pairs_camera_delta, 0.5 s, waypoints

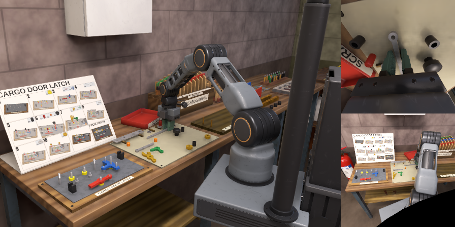R -11 65 1484, -3 94 33, 79 23 -58, 17. Base. Camera 562, 3 -94 -33

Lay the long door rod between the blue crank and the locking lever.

position x=+0 y=-7 z=-3 grip=-17 | base forward=+0 left=+0 turn_left=+0.0
